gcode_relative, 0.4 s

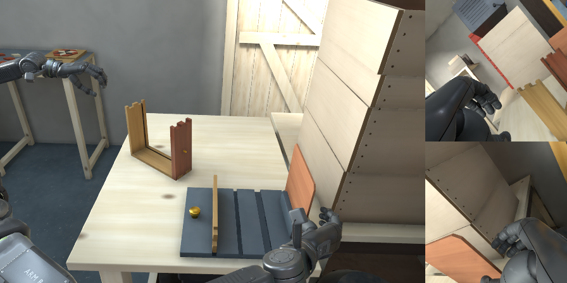R 623 -594 139, 66 70 -27, 73 -69 0, 44, tips 15 18 124, 21 77 125, 4 76 125, -12 77 122, -28 79 109. L 490 205 222, 51 -43 -75, -54 52 -66, 36, tips 15 -22 124, 21 -72 125, 4 -72 125, -13 -73 122, -28 -75 109. Base. Camera 96 -798 642, 59 61 -53, 73 -68 4

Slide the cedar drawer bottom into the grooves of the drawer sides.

T1 G91 G1 X14.5 Y16.1 Z-6.7 A0.0 B0.0 C0.0 S43.9
T2 G91 G1 X0.3 Y0.1 Z-0.2 A0.0 B0.0 C0.0 S35.4
